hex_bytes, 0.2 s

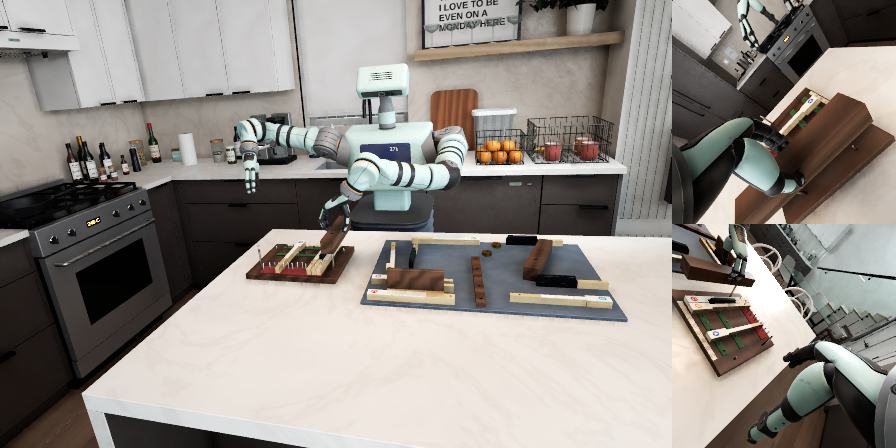R -300 329 1398, 0 100 0, -3 0 -100, 81, tips 13 -10 103, 20 89 104, 5 90 105. L -31 415 1167, -2 100 0, 97 2 -25, 31, tips 13 -18 104, 20 -61 105, 6 -62 105. Base. Camera 1450, -3 33 95, 100 8 0

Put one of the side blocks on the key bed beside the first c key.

800800800800800800000800800800800800800800800800805801812800800800CC9800800800800800800800800800800800800
